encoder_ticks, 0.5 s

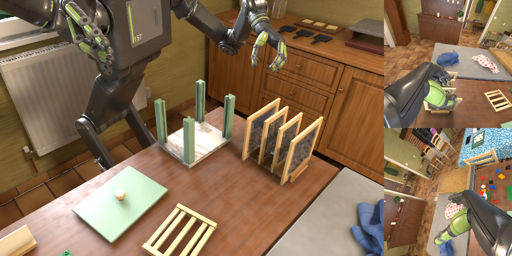R joints 19 125 6 119 -104 62 -8, 462 -431 595, 96 14 -22, 3 -90 -44, 96, tips 15 -12 123, 21 106 124, 4 106 125, -13 107 122, -28 104 102. L joints 40 29 -22 120 50 -80 66, 497 74 333, 6 -71 -70, -100 -6 -2, 39, tips 15 -19 125, 21 -73 126, 4 -73 125, -12 -73 122, -28 -77 109. Torso joints 455. Base. Camera 781 -734 720, -45 66 -60, 83 56 -1
2259,3475,2119,3405,860,2752,1962,96,15,-12,123,21,106,124,4,106,125,-13,107,122,-28,104,102,2506,2383,1792,3415,2613,1134,2804,39,15,-19,125,21,-73,126,4,-73,125,-12,-73,122,-28,-77,109,455,0,0,2048

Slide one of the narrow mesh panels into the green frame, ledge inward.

2261,3474,2118,3406,861,2752,1961,96,15,-12,123,21,106,124,4,106,125,-13,107,122,-28,104,102,2623,2329,1638,3203,2545,1159,2597,22,16,-31,123,21,-62,124,4,-65,125,-12,-67,122,-28,-69,109,455,0,0,2048
